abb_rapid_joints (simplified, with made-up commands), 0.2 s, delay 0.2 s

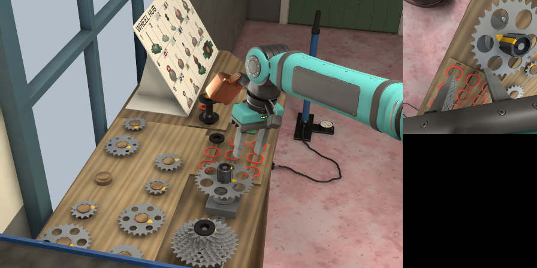R joints 37 -5 105 10 77 2, 527 -303 102, 14 10 -99, 64 75 17, 49. Base. Camera 262 747 896, 28 -77 -57, -94 -34 0
MoveAbsJ [36.7,-4.9,105.3,9.6,76.6,2.2], v10, fine, tool0;
g_MoveTo 49.1;
Set_base [0.0,0.0,0.0];

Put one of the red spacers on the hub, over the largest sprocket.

MoveAbsJ [33.0,2.4,101.5,0.1,75.9,5.4], v200, fine, tool0;
Set_base [-0.1,-0.2,0.0];
